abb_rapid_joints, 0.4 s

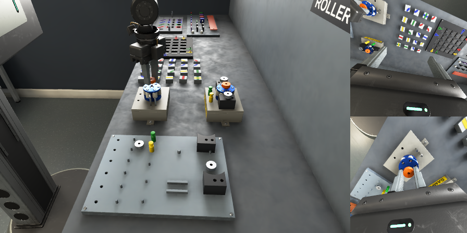R joints 109 -4 -120 89 -59 20 -139, 513 -5 104, 0 0 -100, 61 79 0, 26. L joints 132 15 -131 76 -74 46 143, 590 229 332, 0 0 -100, 0 100 0, 110. Torso joints 758. Base. Camera 573 -645 449, 2 79 -62, 100 -3 -2
T_ROB_R: MoveAbsJ [109.2,-3.9,-120.1,89.2,-58.8,19.8,-138.8], vmax, fine, tool0;
T_ROB_R: g_MoveTo 26.4;
T_ROB_L: MoveAbsJ [132.5,14.8,-130.7,76.4,-74.4,45.8,142.9], vmax, fine, tool0;
T_ROB_L: g_MoveTo 110.0;
Set_torso [758.1];
Set_base [0.0,0.0,0.0];

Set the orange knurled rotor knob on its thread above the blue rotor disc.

T_ROB_R: MoveAbsJ [109.8,-4.4,-122.1,89.6,-56.5,20.1,-149.4], vmax, fine, tool0;
T_ROB_R: g_MoveTo 0.0;
Set_base [0.1,0.0,0.0];
